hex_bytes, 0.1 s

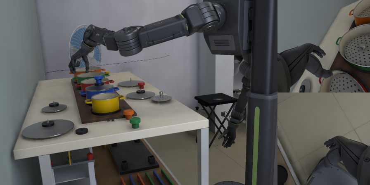R 472 736 1610, -71 63 -30, 43 73 53, 81, tips 13 -10 103, 18 89 104, 3 90 105, -11 90 102, -24 88 86. L -299 207 1360, 0 100 0, 98 0 -22, 53, tips 13 -7 104, 20 -72 105, 5 -72 105, -8 -34 55, -18 -33 50. Base. Camera 1177, -1 24 97, 100 6 0

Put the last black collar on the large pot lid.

80080080080080080000080080080080080080080080080080080080080080080080080080080080080059D80080080080080080080080080080080080080080080082E7968B5
